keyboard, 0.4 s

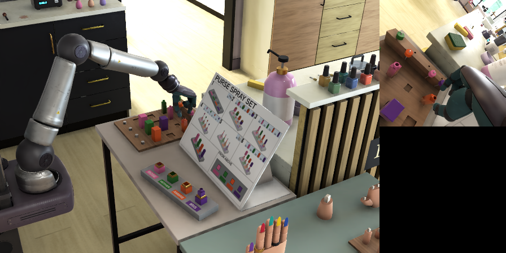R -16 935 1674, 6 100 -7, 80 0 60, 17, tips 15 24 125, 15 69 125, 7 44 74, -10 40 66, -21 39 60. Base. Camera 1033, 0 51 86, 100 -1 0

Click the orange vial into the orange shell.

> f29 k1 x1
